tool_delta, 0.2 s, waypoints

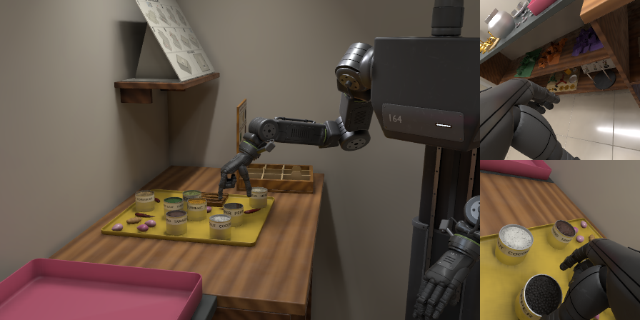R -14 434 1355, 5 98 -17, -96 0 -26, 48, tips 13 -2 105, 13 80 106, 5 37 62, -8 34 55, -18 33 50. L 384 517 897, 0 100 -1, 86 0 51, 81, tips 13 10 103, 18 -89 104, 3 -90 105, -11 -90 102, -24 -88 86. Base. Camera 521, 0 24 97, 100 0 0

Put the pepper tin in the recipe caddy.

R500505528499500501499t500500500i500500500m500500500r500500500l500500500 L500500500500500500500 B500500500
